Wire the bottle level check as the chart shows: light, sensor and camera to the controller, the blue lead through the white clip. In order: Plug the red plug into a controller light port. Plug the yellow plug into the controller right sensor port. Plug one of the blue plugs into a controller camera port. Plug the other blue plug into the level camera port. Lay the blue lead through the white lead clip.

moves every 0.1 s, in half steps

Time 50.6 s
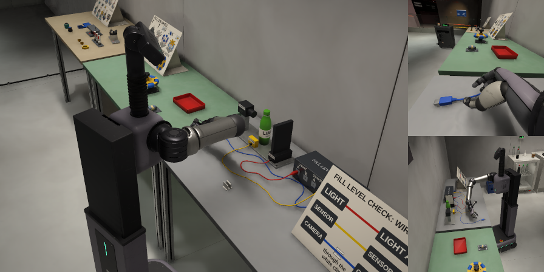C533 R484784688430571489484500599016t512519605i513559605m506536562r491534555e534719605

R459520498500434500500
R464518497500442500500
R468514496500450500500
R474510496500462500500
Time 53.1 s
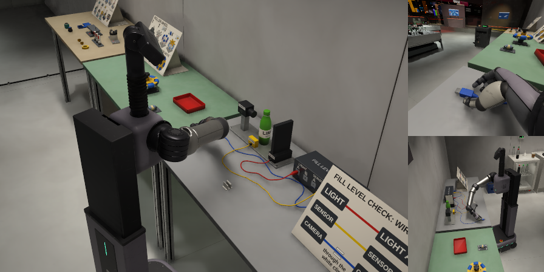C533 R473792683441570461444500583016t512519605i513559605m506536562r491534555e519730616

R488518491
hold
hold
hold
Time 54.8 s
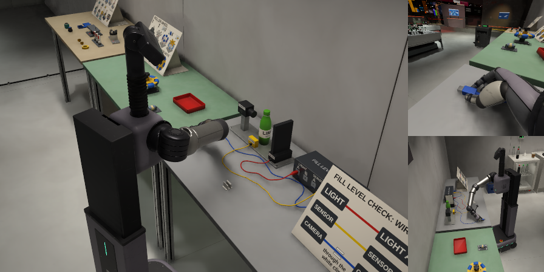C533 R471795682441571461444500583005t513527604i513551605m506537559r491534552e519731616

R498484500m500500497r500500498
R500470500r500500498
R500460500
R500446500m500500497r500501498
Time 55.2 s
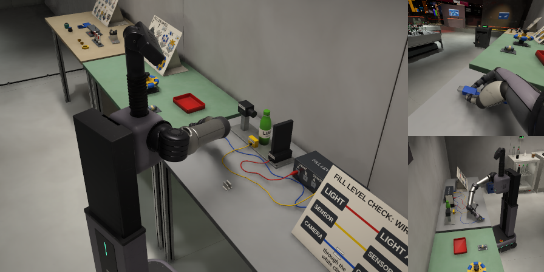C533 R471790682441571461445500583005t513527604i513552605m506537556r491534550e521728616

R499440498
R498440500
R498448500m500501498r500501498
R498464500
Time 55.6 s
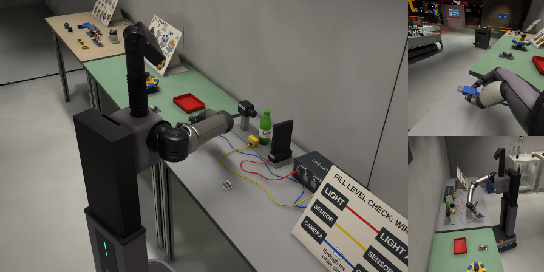C533 R471781682441571461445500583005t513527604i513552605m506537553r491535548e524722615

hold
hold
hold
hold
hold
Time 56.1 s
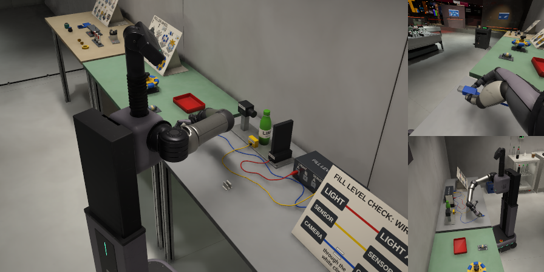C533 R471780682441571461444500583005t513527604i513552605m506538552r491536547e524720615

B502506501
B506517503
B509530506
B512540508
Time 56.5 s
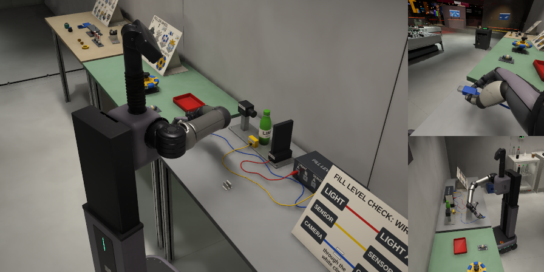C533 R467780688441571461444499583005t513527604i513552605m506538552r491536547e521720622

B515549510
B518555511
B519558512
B519559512
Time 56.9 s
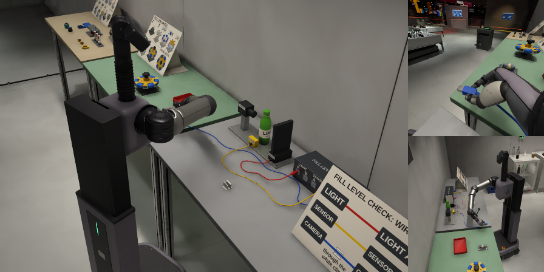C533 R450780715443570458441500580005t513527604i513552605m506538552r491536547e508720647

B518558511
B516553511
B514546510
B512537508
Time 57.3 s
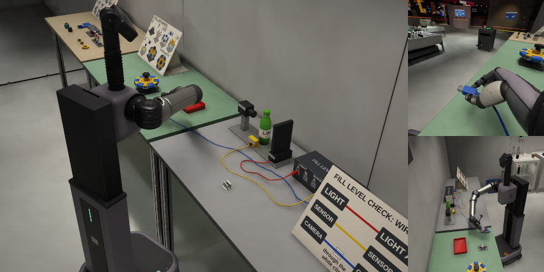C533 R434780736444571456438500579005t513527604i513552605m506538552r491536547e494720670

Rt502509497 B509527505
B505515503
hold
hold
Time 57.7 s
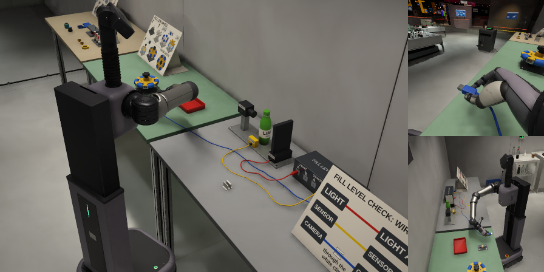C533 R430780741445571456437500578005t515527604i513551605m506538552r491536547e489720678

Rt499509498
hold
hold
hold
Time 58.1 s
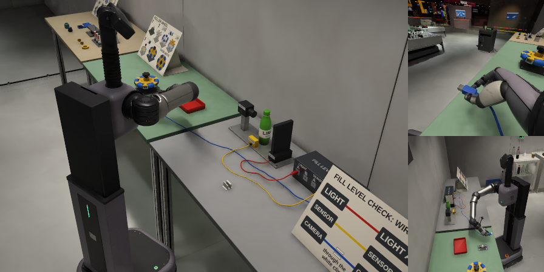C533 R430780741444570456438500578005t514526604i513551605m506538552r491536547e489720678

hold
hold
hold
hold
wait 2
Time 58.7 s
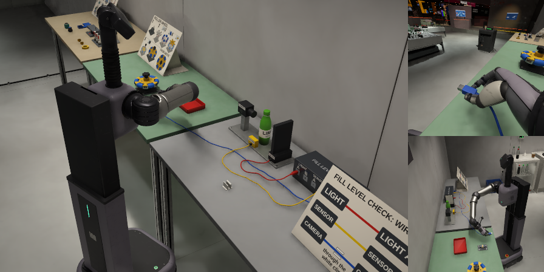C533 R430780741444570456438500578005t514526605i513551605m506538552r491536547e489720678

R506498500500508500500
R513496498500518500500
R526496498500532500500
R534494499500542500500t498509497
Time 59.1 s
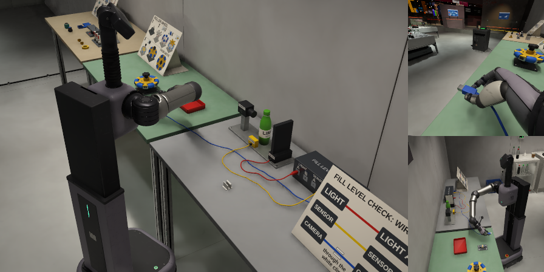C533 R433780741440570462447500585005t514526605i513551605m506538552r491536547e492719676

R543492497500552500500
R547492497500560500500
R552492496500566500500
R554492497500568500500
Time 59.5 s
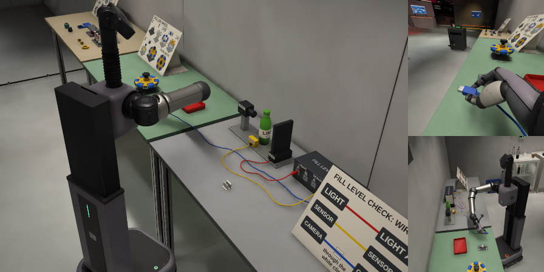C533 R440779741431570484477500597005t512526604i513551605m506538552r491536547e502714668

R554490497500568500500
R551490498500568500500
R551492498500568500500
R551492498500568500500t502509497
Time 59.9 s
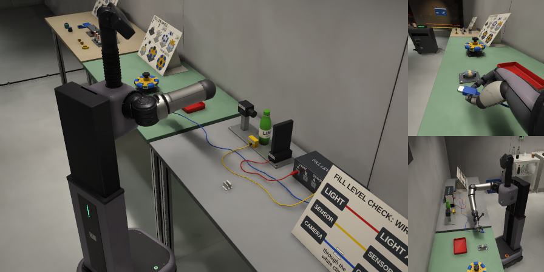C533 R449777742430570511515500599005t512527604i513551605m506538552r491536547e507709660

R549492498500568500500
R549492498500568500500
R549492499499568497500
R549492499499568497500
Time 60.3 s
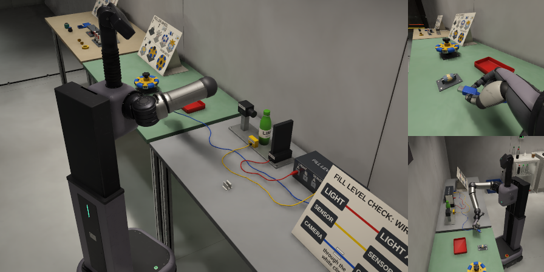C533 R458776743438570536551500586005t512527604i513551605m506538552r491536547e509704657

R548494495499568497500t502511497i502489496
R549492491501570498500t502513496i502487495
R553490482500570500500t502515495i503485495
R556488470500570500500t502517494i503484494
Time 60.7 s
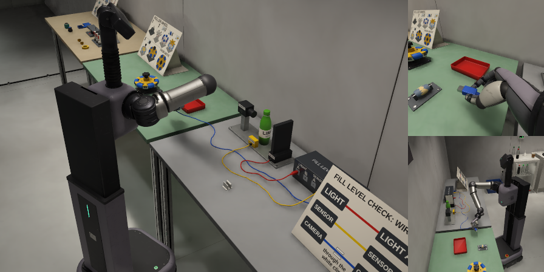C533 R467775742457570556579500561005t513527604i514551605m506538552r491536547e508702658

R561488457500568500500t502519493i503482493
R565486446501568498500t502520493i502481492
R567486438499568497500
R569484432499568497500e510504482
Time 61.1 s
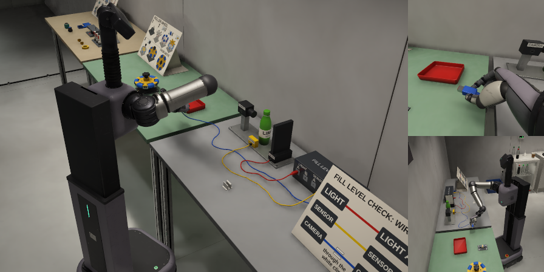C533 R478773734481570568596500527004t513527604i513551605m506538552r491536547e509701656

R568484430498568499500e513506479
R570484430500570500500
R570484430500570500500
R570484430501570498500
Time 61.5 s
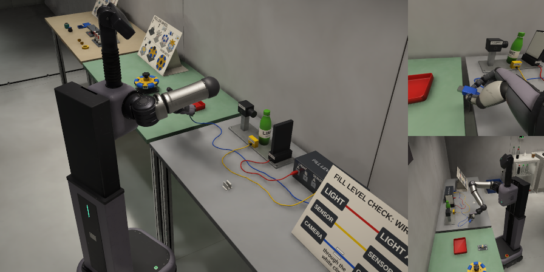C533 R491770722507571571599501489004t513527604i513551605m506538552r491536547e511702653

R569484432501568498500
R569484432498568499500
R571486433498570499500
R572486437498570499500e504490489
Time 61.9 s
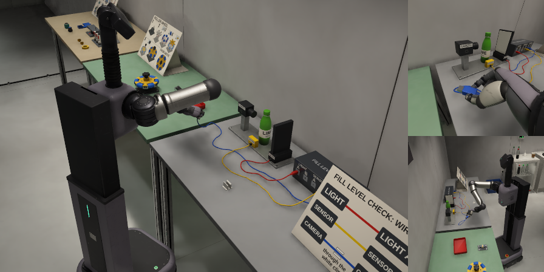C533 R503768711533571562588500453004t513527604i513551605m506538552r491536547e512703650

R579486446500570500500e497474495
R584486458501568498500e490460505
R593488474499566497500e485458514
R598490491498564499500e478464527
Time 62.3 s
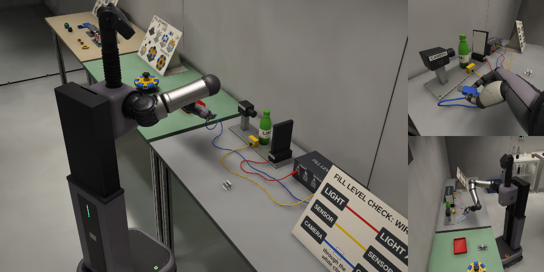C533 R518767704554571546565500424004t513527604i513551605m506538552r491536547e511698650

R595490504500558500500
R585490511500548500500
R570492513501534498500t503517494i503484494
R554496514500522500500t502510497i501490497
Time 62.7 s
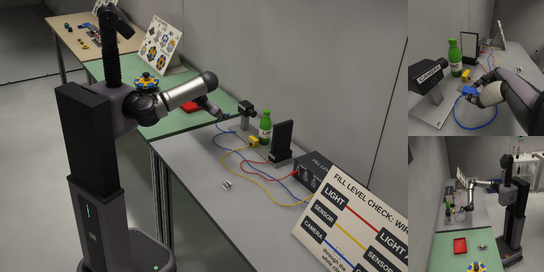C533 R532766705564571530543500410005t513527604i514551605m506538552r491536547e509697654

R538498513500512500500t502508498i500492498
R525498513
R518496510
R513498506
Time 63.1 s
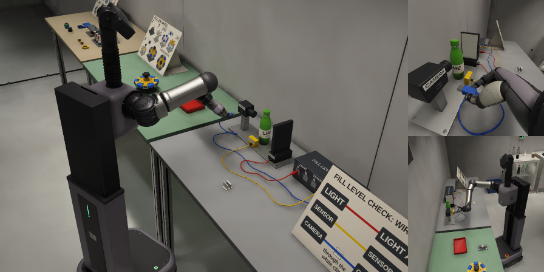C533 R537765707565571528540500408005t514527604i513552606m506538552r491536547e509698655

R507498504501500498500
R503498503
R501498503
hold
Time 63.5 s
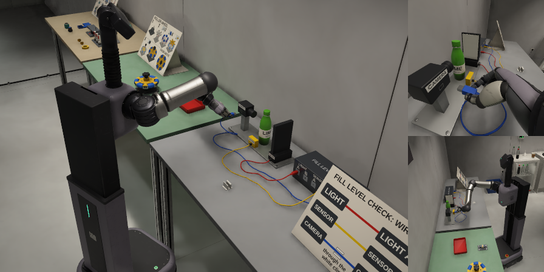C533 R538765708565571528540500408005t514527604i513552606m506538552r491536547e509698655

hold
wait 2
R501498503498500499500
R504498506496498501500
R508498509
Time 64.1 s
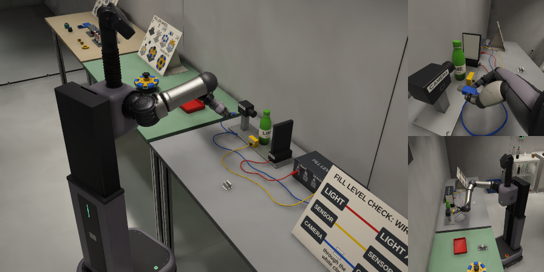C533 R539765708565571527540499408005t514527604i513552606m506538552r491536547e508698656

R507498511496498501500
R507498511496498501500
R509498511494496498500
R509498511494496498500t500508498i502491497
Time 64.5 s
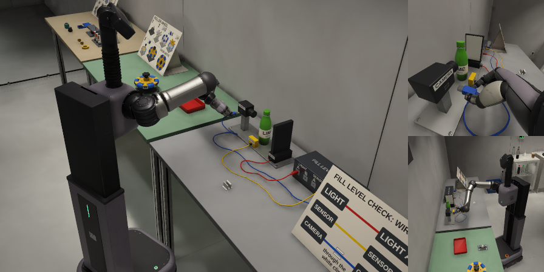C533 R540766710565572526541496409005t514527604i513552606m506538552r491536547e508699657

R509498511494496498500
R509498511
R509496511496498501500
R509496511496498501500
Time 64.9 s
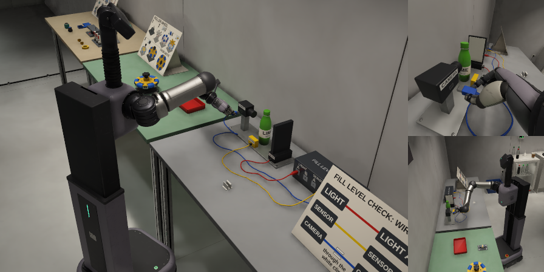C533 R542766712564572525543494410006t513526605i514551605m506538552r491536547e507699659

R509498509496496501500
R509498509
R510498508498498499500
R510498508
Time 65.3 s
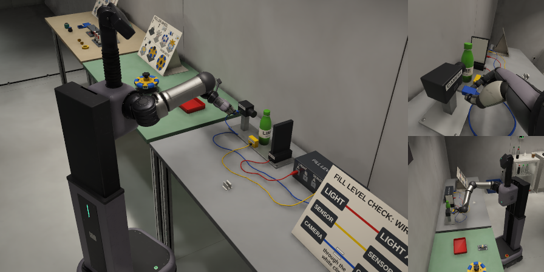C533 R544765713564573525544492411006t513526605i514551605m506538552r491536547e506700660

R510498508
R510498508
R508498507
R505498504
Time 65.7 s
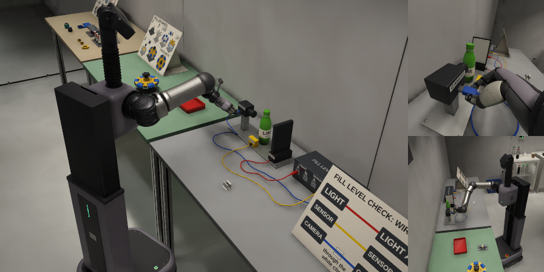C533 R546765714564573525544492411005t512526604i514551605m506538552r491536547e506701660

Rt502510497i501490497
Rt503512496i501488495
Rt503514496i502486495
Rt504516495i503484494
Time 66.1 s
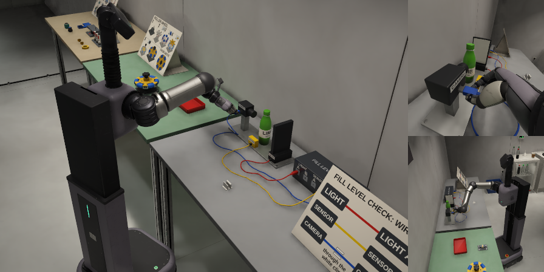C533 R546765714564573525544492411005t512527604i513551605m506538552r491536547e506701660

Rt504518494i503482493
Rt504519493i503480492
R499498502
R497498501
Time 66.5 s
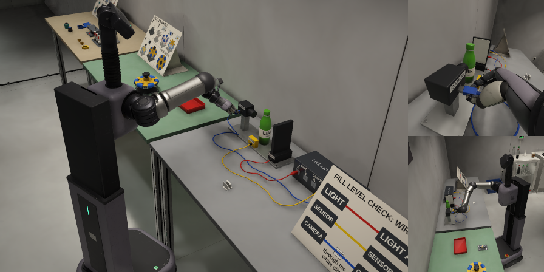C533 R546765714564573525544492411004t512528604i515551605m506538552r491536547e506701660

R496498501i502480491
R494498500
R494498498t505517494i502482492
Rt504511496i502488496
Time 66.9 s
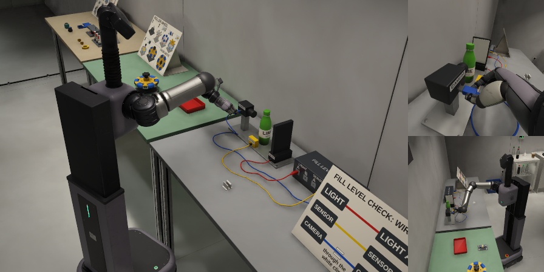C533 R546765714564573525544492411004t514527604i514551605m506538552r491536547e506700660

Rt502508498i501492498
R496498499
hold
Ri501491497
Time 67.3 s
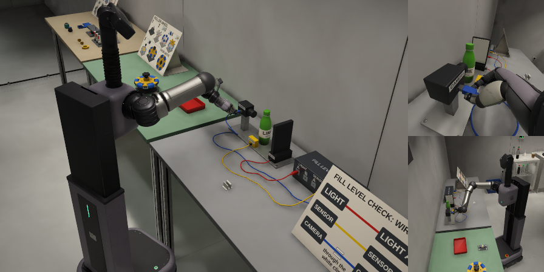C533 R545765714564573525544492411005t515526605i513551605m506538552r491536547e506700660

hold
hold
hold
hold
R496498501t499509497
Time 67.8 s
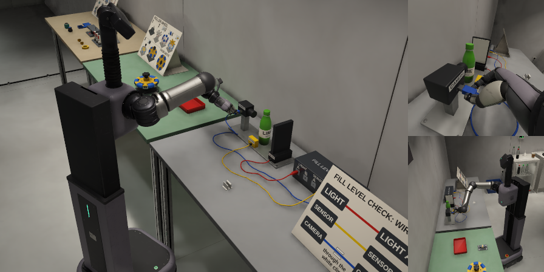C533 R545765714564573525544492411005t515526605i513551605m506538552r491536547e506700660

hold
hold
hold
hold
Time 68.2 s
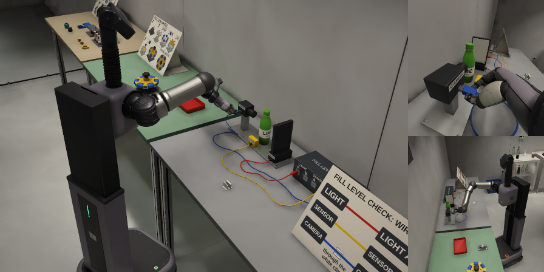C533 R545765714564573525544492411005t514526604i513551605m506538552r491536547e506700660

R499498497501496503500
R499498496504492506500
R501498496504492506500
R505498497504492506500
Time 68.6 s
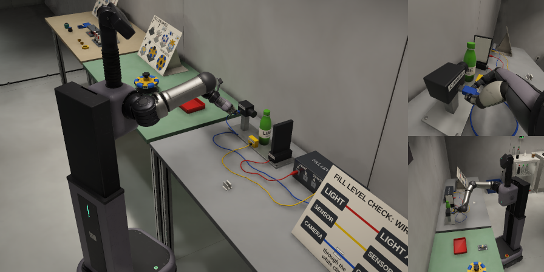C533 R545766714561574528547495412005t514526604i513551605m506538552r491536547e507699658

R506498502
R505496504
R503496503
hold
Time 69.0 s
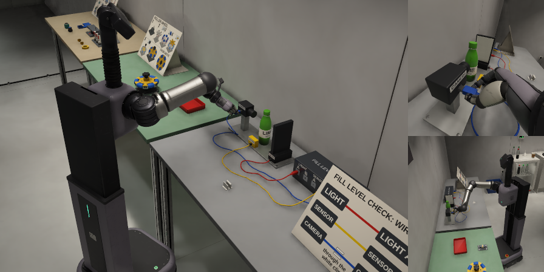C533 R546766714560575530549496413005t514526604i513551605m506538552r491536547e508699657

hold
hold
Rt500511497i502488496
Rt500512496
R499500502503500499500t501512496i502487495
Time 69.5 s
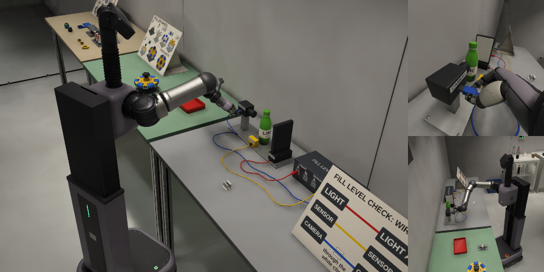C533 R547765714560574530549496413005t513527604i513551605m506538552r491536547e508699657

R501502503505500497500
R504502506508500496500t501513496i502486495
R506502506506502496500t501516495i503483494
R508500509t502519493i504481492
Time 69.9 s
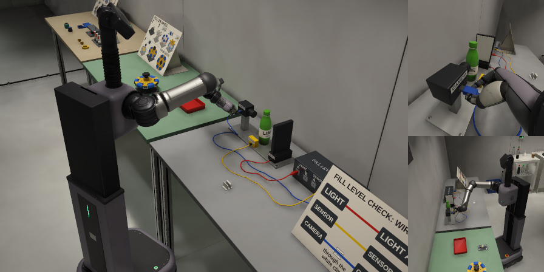C533 R547766715561573532548498413005t513527604i513551605m506538552r491536547e508700657

R509500511t502521492i504478490
R508500513501502498500t503523490i502474487
R510498514t504525489i498472485
R510500514500502500500t507525489i503472485
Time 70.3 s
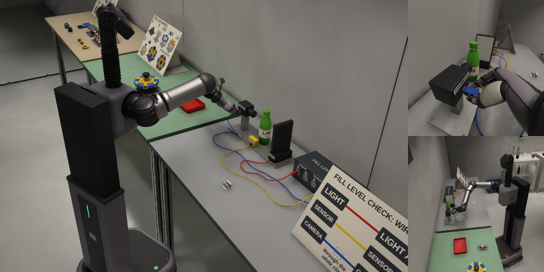C533 R548765716562572531547498412003t510528604i514551605m506538552r491536547e507700658

R510500514500502500500
R510502514500502500500i505473486
R512502515500502500500
R512502515
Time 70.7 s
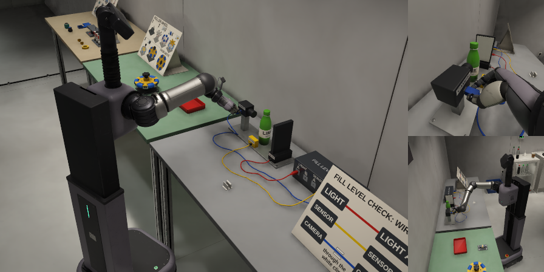C533 R549765716562572530546498411003t510529604i513552605m506538552r491536547e506701660

hold
Rt509525488
R503502505
R499502502500496500500
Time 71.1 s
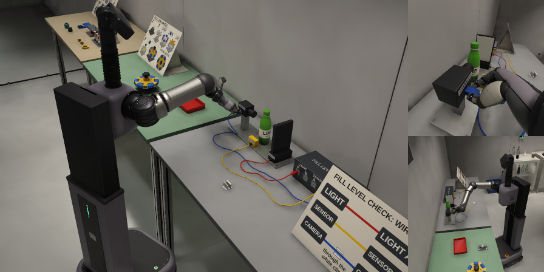C533 R549765717562572530545498411003t511529603i513552605m506538552r491536547e506701660

R497502497
R494502494500496500500
R492502491500496500500
R491500491
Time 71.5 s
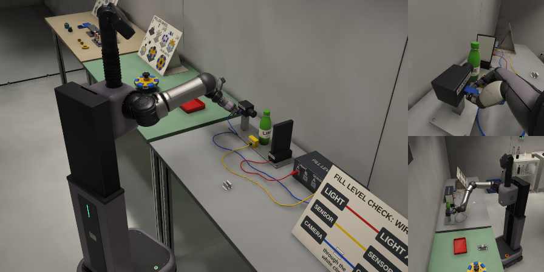C533 R549766716562572531547498412004t513528604i513551605m506538552r491536547e507700659

R492500493500498500500
hold
hold
hold
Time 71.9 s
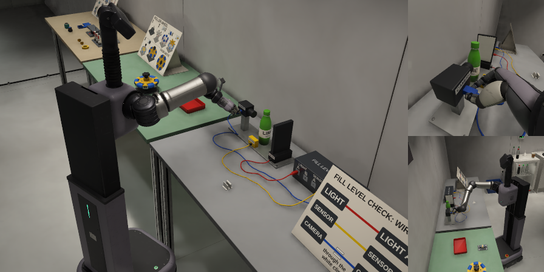C533 R549766716562572532548498412004t514527604i513550605m506538552r491536547e508700658

R493498496t504524490i504478490
Rt503519494i503484494m500500501
Rt501503500i500502501m500499502r500500501
Rt499481502i498521502m499498506r500499504
Rt498465499i498536499m499499507r500500505
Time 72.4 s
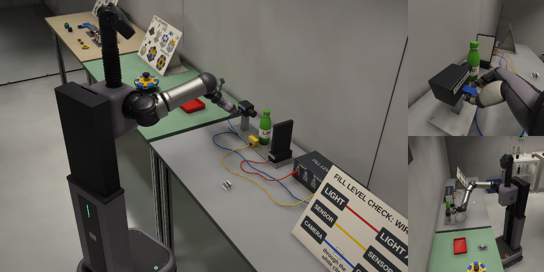C533 R548766715561572532548498412019t514518606i513563607m505536556r491535549e508700658

Rt498467498m500499506r500500506
Ri500518496m500501505r500499504
Rt500491498r500499503
Rt500496499r500499502
